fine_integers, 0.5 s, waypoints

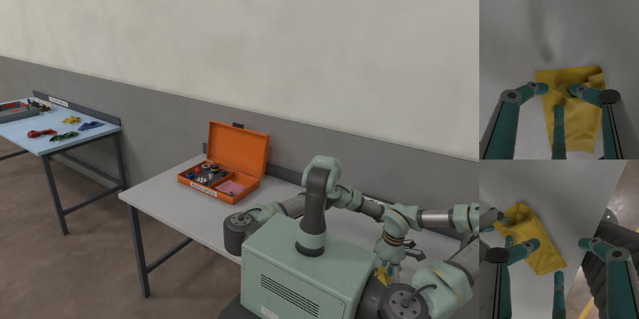R 401 -127 140, 0 1 -100, -96 28 0, 70, tips 0 -43 147, 37 21 147, -37 21 147. L 553 -106 42, 3 -1 -100, -37 -93 0, 40, tips 0 28 147, 24 -13 146, -24 -14 146. Base. Camera -548 -226 966, 72 54 -43, 60 -80 1
40125,-12748,13954,-18855,25084,97,6960,0,-4256,14660,3713,2124,14668,-3736,2143,14651,55321,-10566,4191,30748,-5974,504,3981,0,2779,14665,2431,-1348,14642,-2425,-1425,14645,0,0,0

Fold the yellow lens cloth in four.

40126,-12739,13958,-18853,25086,92,6960,0,-4208,14661,3653,2099,14667,-3690,2128,14652,55184,-10431,2017,30745,-5968,508,4035,0,2784,14683,2468,-1357,14652,-2456,-1445,14655,0,-14,-1
